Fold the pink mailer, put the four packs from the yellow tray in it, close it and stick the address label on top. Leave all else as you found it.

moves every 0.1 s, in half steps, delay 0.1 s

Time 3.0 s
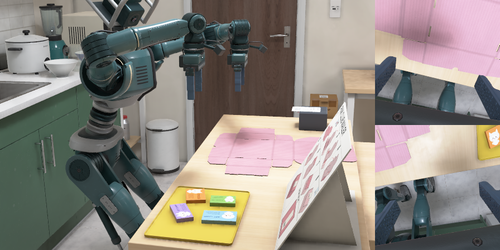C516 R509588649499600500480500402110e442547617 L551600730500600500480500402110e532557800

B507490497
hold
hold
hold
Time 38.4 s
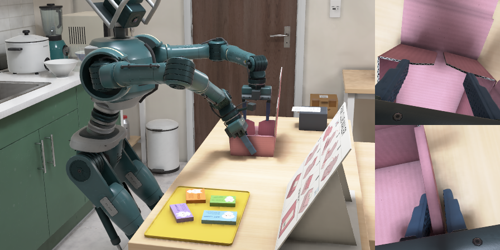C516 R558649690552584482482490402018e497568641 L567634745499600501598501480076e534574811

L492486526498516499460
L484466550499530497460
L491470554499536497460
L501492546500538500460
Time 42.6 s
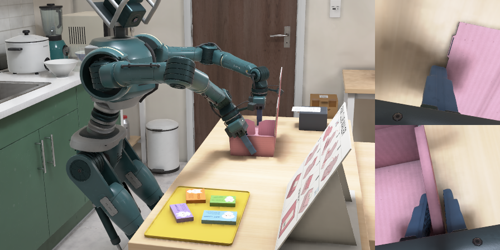C516 R558649690551584482482490402018e498568642 L575651786500600501481501402000e524581838

L500470481492500502500
L499468476489500502500
L498468470486500503500
L497470465483500503510
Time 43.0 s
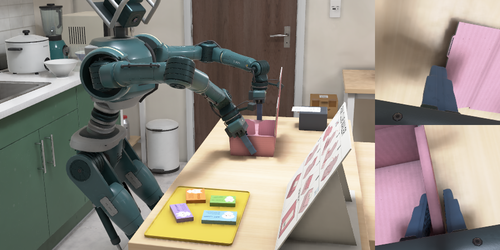C516 R558649690551584482482490402018e498568642 L575644784499600496481496402000e523579839

L497476457481502504509
L494484451479502503521
R504536498 L494500446481502504500e503500495
L493514448485500505524
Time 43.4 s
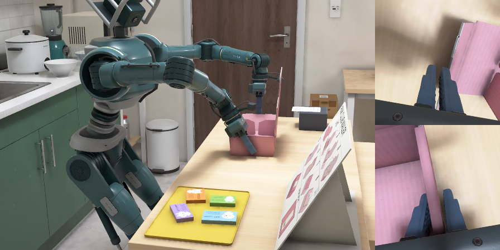C516 R558649690551584482482490402018e498568642 L573638776497599484481483403016e524579838

L497516453490500501500
L497526457497500501519
L497540465503500499500
L499546476507500500511
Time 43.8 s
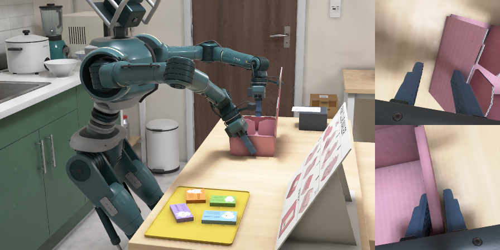C516 R558649690551584482482490402018e498568642 L572641767496598479481478404048e526581834

L500534488
L502520494
L502528487507500500500
L501542477516500498500
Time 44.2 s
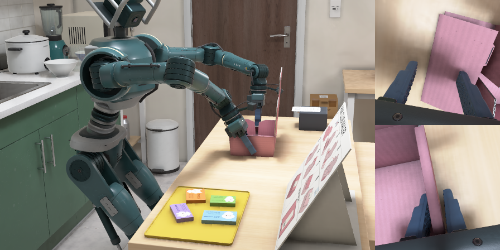C516 R558649690551584482482490402018e498568642 L571647764497598482481481404055e527583831

L500532471
L500510471500500500500
L499494480481500504500
L500480488462502506500
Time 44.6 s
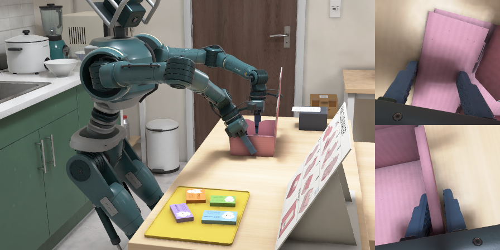C516 R558649690551584482482490402018e498568642 L570651760498599487482486403056e529584828

L499468490451502509500
L500462488449502509500
L500462486449500509500
L499464480454500508500
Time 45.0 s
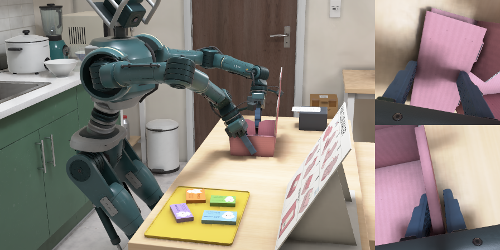C516 R558649690551584482482490402018e497568642 L570644760492589455483455413057e523588838

L497464472471500505500
L497466465492500502500
L498470456510500499500
L497476450524502496504
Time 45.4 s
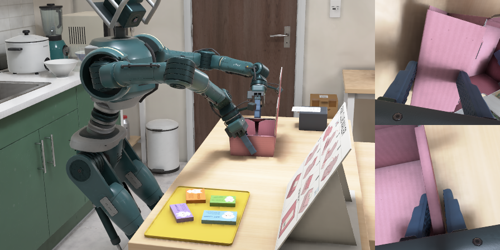C516 R558649690551584482482490402018e498568642 L569637754490581443485442420056e523587837

L494488446535502494500e538458441
L493500448543500492504e542456425
L497510457545500493500e536460423
L499518468540500493500
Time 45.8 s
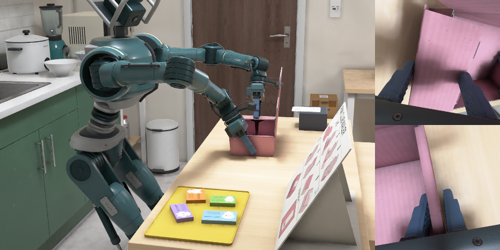C516 R558649690551584482482490402018e498568642 L567635744494594467482466408063e531579823

L501514484525500495500
L503506495
hold
hold
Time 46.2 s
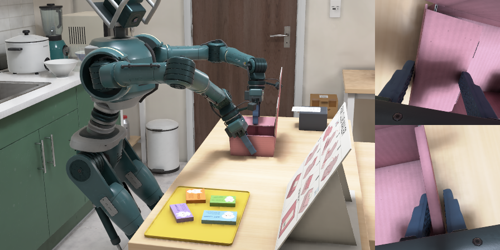C516 R558649690551584482482490402018e498568642 L566637741497598481481481404062e533577817

L504510501507500500491
L505518503516500498480
L504526505518500498500
L504530505517500497478
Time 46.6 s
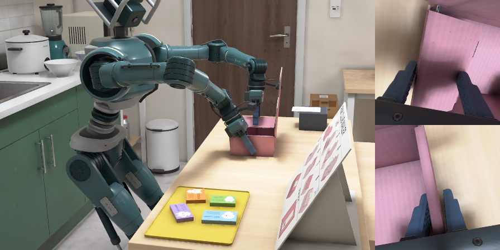C516 R558649690551584482482490402018e498568642 L567638742498599488481488403048e534576814

L506532506516498487500
L507528504514500475490
L508520505511500469491
L510512507507500464493
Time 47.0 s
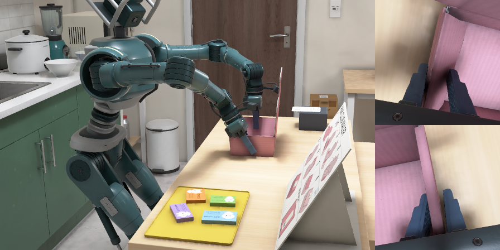C516 R558649690551584482482490402018e498568642 L568642744512599500481502402025e534575813

L509506508505500460500
L508504510504498457490
L510508511503498459490
L509514508501500462500
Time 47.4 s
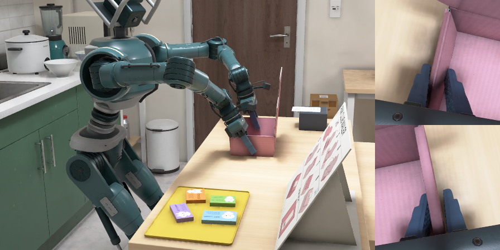C516 R558649690551584482482490402018e498568642 L569642745540591501483509402019e533573816

L507528507502498471500
L507542504502498482495
L505556503503498492500
L503562502
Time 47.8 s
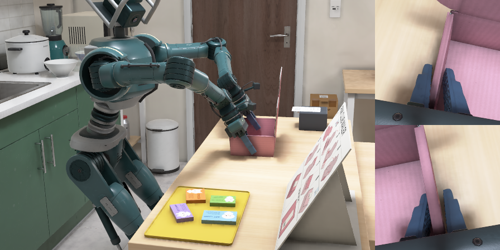C516 R558649690551584482482490402018e498568642 L570644746557582499484510402017e533575817

L503552502
L503536499502498501508
L503532499503498499507
hold
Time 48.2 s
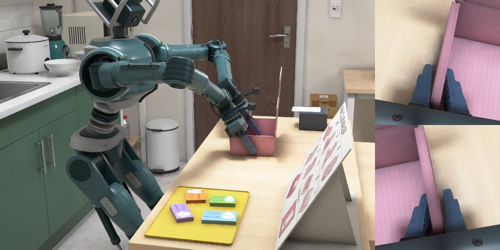C516 R558649690551584482482490402018e498568642 L570648747556583499484510402016e533577817

L504530498
hold
hold
L504538498502498497490
L504544498
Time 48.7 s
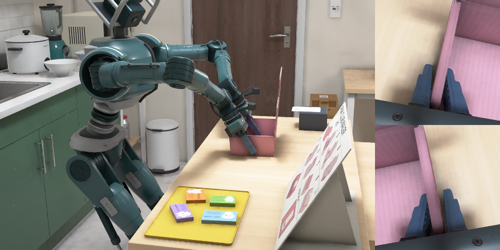C516 R558649690551584482482490402018e498568642 L570648747556583498484509402014e533577817

L506544499505498496493
hold
hold
L506544499509496497506
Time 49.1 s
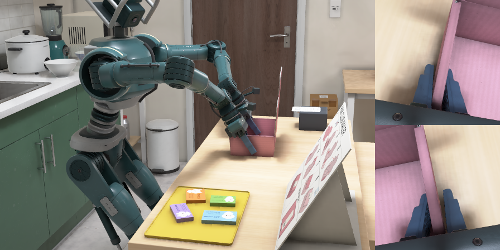C516 R558649690552584482482490402018e498568642 L570648746555583497483507402012e533577818

hold
hold
L506536499
hold
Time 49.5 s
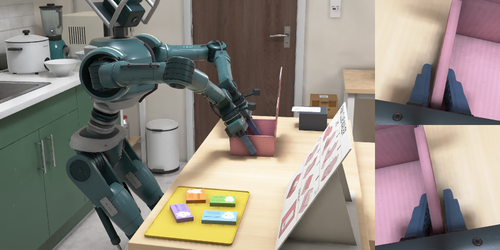C516 R558649690551584482482490402018e498568642 L569649747555584499483510402018e533577817

hold
hold
R502516497496504495516 L507518497503496492515
R502500497 L507502497
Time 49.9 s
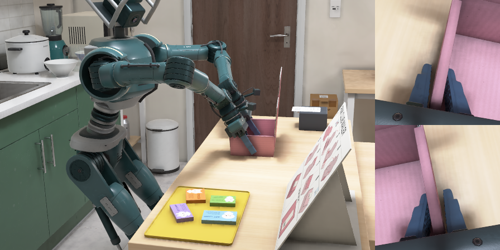C516 R558649690551584482482490402022e498568642 L569649747554584499483510402023e533577817

R504498498495502492500 L507500497
R501492498499502494500 L504500501502498494500
R487464501507502512500 L498492503501500503500
R471426505516502527527 L491480503499500509500
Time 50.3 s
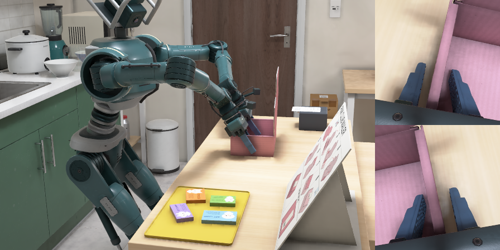C516 R557646690548586482481491402034e497565641 L570647746554584500483511402033e533576817

R461406505522502536500 L489470502498500511500
R458412499521502538500 L486470503497500512500
R461438465515510524500 L488472504497500515500
R460466426506520509500 L488472504497500515500
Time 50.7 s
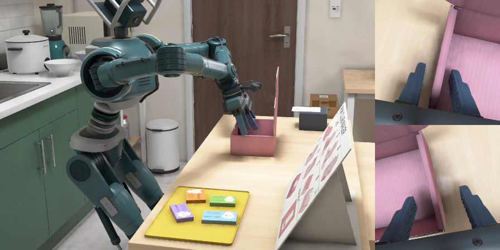C516 R549628688528596493478500402061e489557634 L567641747546589498483507402033e532572820

R459482406501526503500 L489472502498500513500
R458486403497526501500e434490447 L489472502498500513500
R460484404498526499500 L488472504497500515500
R460484404500526500500 L488472504496502514500
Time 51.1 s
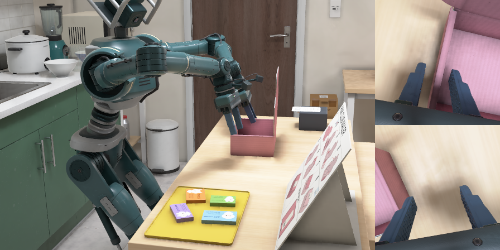C516 R540624668526596488460500408061e473556622 L564634748537593497482504402033e531569822

R460486404499528502500 L487470501496502514500
R459486406497526501500 L488472504498500513522
R459484406497526501500 L487476508499500509500
R459484406499526502500 L484478513
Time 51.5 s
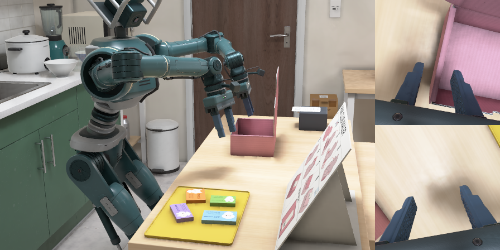C516 R531620648523596483443499418061e457559613 L562628749528596495481500402048e530567824

R460484404500526500500e429516477 L485478516498500499500
R460484404498526499500 L485480519499500497500
R459484406497526501500 L482482520499500497500
R460490407499526502500 L484480518499500497500
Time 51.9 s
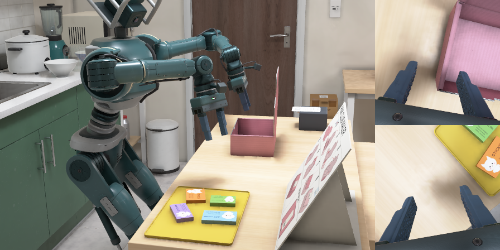C516 R522616627519596478428499430061e442564609 L558623753530595494481500402055e528565829

R462510408498526499500 L484480518501500496500
R461530410498526499500 L485480519
R461540410497526498500 L485480519499500497500
R463542411497524498500 L484480518499500497500
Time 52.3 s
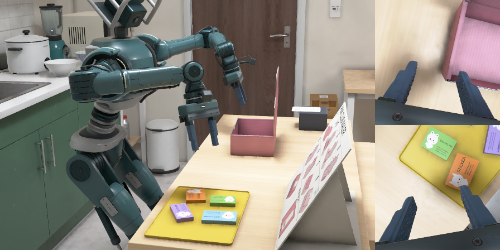C516 R513621608516595474416499445061e430571608 L555619757532594494481500402055e525563834

R464542412497524498500 L482480520501500496500
R464540412497524498500 L482480520
R463540411497524498500 L485480519499500497500e483486522
R463540411498524499500 L485480519499500497500
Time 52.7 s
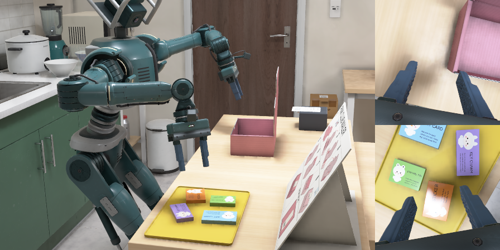C516 R505630589512594470408499461061e422576608 L551614761535593493481500402055e522561839

R463540411498524499500 L484480518499500497500
R465538418497522498500 L484482518499500497500
R478524450497514498500 L491488511
R492508483
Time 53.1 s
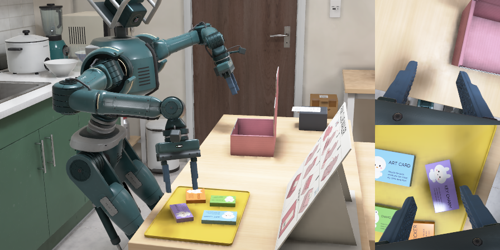C516 R497637573508594467403500475061e419578609 L549610764537593493481500402055e519560843

L500500500
hold
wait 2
L499500502
R498498499 L497498501
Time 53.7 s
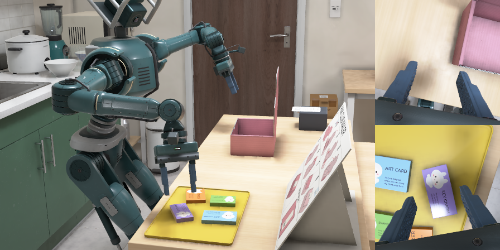C516 R497637573508594466403500475061e419578609 L548610764537593493481500402055e519560843

L497498501
hold
hold
R501538498500498500497
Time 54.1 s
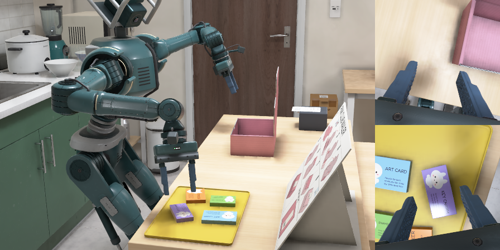C516 R497637573509594466403500475061e419578609 L548610765537593493481500402055e519559843

R502574497500496500500
R501570498
R500542500
R500520500
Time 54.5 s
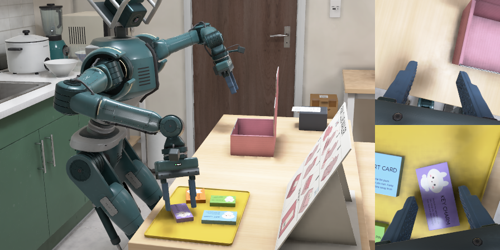C516 R497649573509594467404500474058e421577609 L548610765537593493481500402055e519559843

R500508500
hold
hold
R500500500500500500478
hold
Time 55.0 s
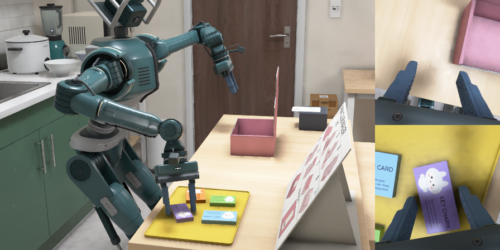C516 R497650573509594467404500474058e422577608 L548610765537593493481500402055e519559843

hold
hold
hold
hold
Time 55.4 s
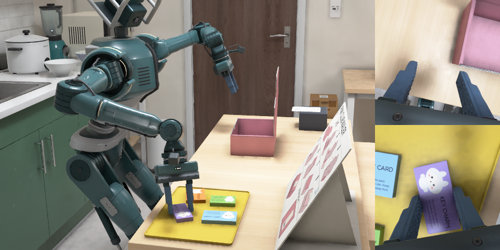C516 R497650573509594467404500474043e422577608 L548610765537593493481500402055e519559843

hold
R500500500500500500490
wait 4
R500482500
R501466506
R510470535500508500500
R520486568500516500500
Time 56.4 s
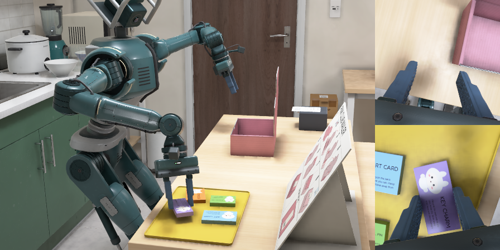C516 R498646576509594466403500476043e421577609 L548610765537593493481500402055e519559843

R528494585500520500500
R527494587500520500500
R527494587502520501500
R526494581502518501500
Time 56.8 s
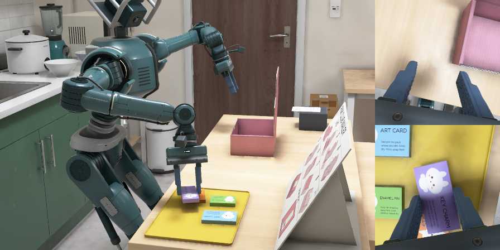C516 R504644594503594465400500490043e429575608 L548610765537593493481500402055e519559843

R515496550500512500500
hold
R500500500
hold
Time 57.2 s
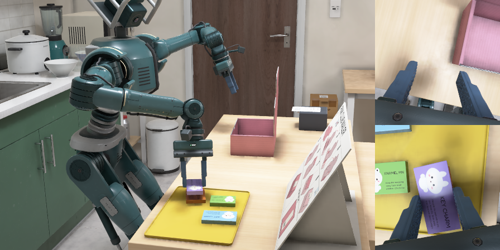C516 R506644600502594465400500496043e433574608 L548610764537593493481500402055e519559843

R502502501
R500512500
R501522498
R501520498
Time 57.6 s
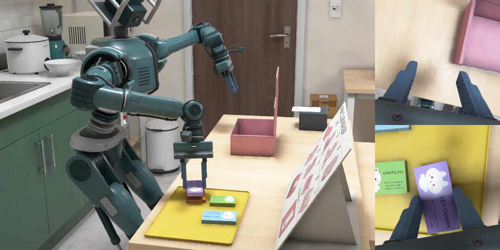C516 R506646600502594465400500496043e433575608 L548610765537593493481500402055e519559843

R500512500500500500523
hold
hold
hold
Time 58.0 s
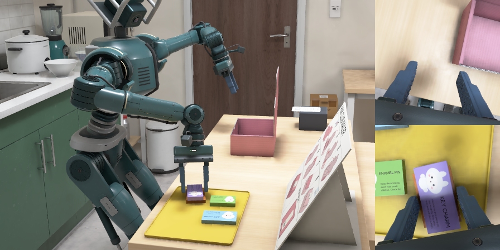C516 R506648600502594465400500496062e434575608 L548610765537593493481500402055e519559843

hold
hold
R500502500
R500510500
R500518500
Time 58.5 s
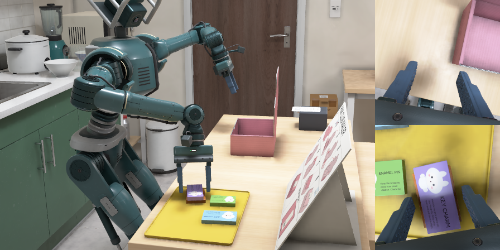C516 R506648600502594465400500496066e434575608 L548610765537593493481500402055e519559843

R500514500
R500508500
hold
hold
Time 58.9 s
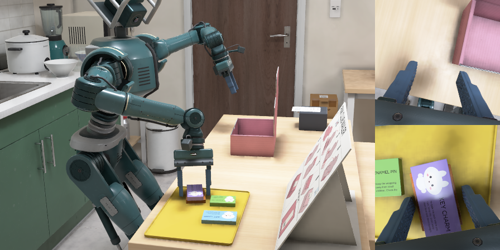C516 R506651600502594465400500496066e434575608 L548610765537593493481500402055e519559843

R500500500500500500478
hold
hold
hold
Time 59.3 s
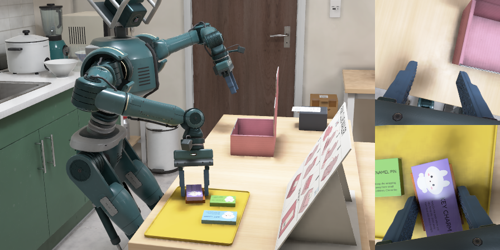C516 R506651600502594465400500496054e434575608 L548610765537593493481500402055e519559843

hold
hold
R500480500
R504464498
R525470490500504500500
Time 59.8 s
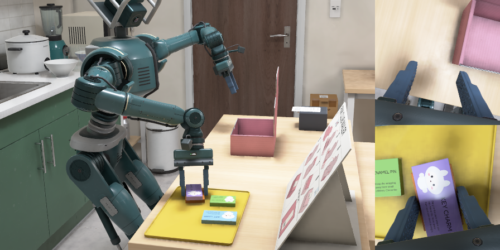C516 R506648600502594465400500496053e434575608 L548610765537593493481500402055e519559843

R549486480500510500500e552482505
R564494472502514501500e571476508
R563492469500514500500e567486510
R559492472500512500500e565490514
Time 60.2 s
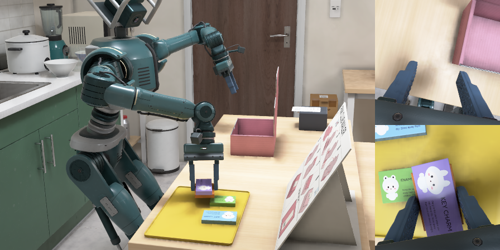C516 R517645595498594466400499503053e447571609 L548610765537593493481500402055e519559843

R554494476501510498500
R536496485499506497500
R513500494
hold
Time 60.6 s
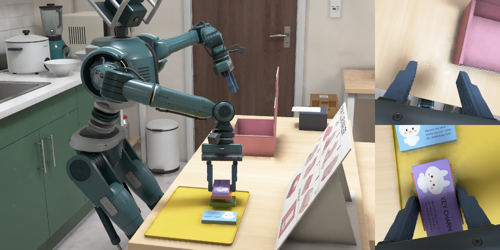C516 R526644591497594466400500510053e455570611 L548610765537593493481500402055e519559843

R500498500500500500500
R500500500
R500512500
R500522500
